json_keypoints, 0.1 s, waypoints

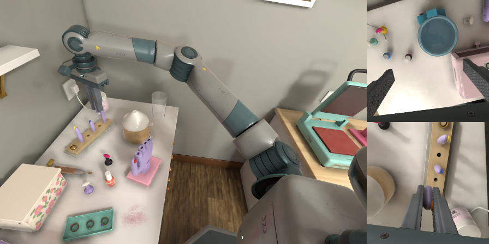R 726 -373 141, 1 0 -100, 98 -21 1, 15. L 614 389 269, 0 0 -100, 0 -100 0, 128. Base. Camera 326 99 593, 7 -74 -67, -97 -20 12
{"right": {"points": [725.3, -373.6, 261.5, 708.8, -369.7, 141.3, 743.3, -377.0, 141.6]}, "left": {"points": [614.8, 389.1, 389.4, 614.4, 314.9, 269.5, 614.4, 462.9, 269.3]}, "base": [0.0, 0.0, 0.000]}

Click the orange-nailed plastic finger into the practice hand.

{"right": {"points": [691.1, -349.7, 301.5, 682.8, -343.8, 181.5, 698.7, -356.0, 181.4]}, "left": {"points": [614.6, 389.7, 389.0, 614.5, 315.5, 269.1, 614.4, 463.5, 268.9]}, "base": [0.0, -0.1, 0.000]}
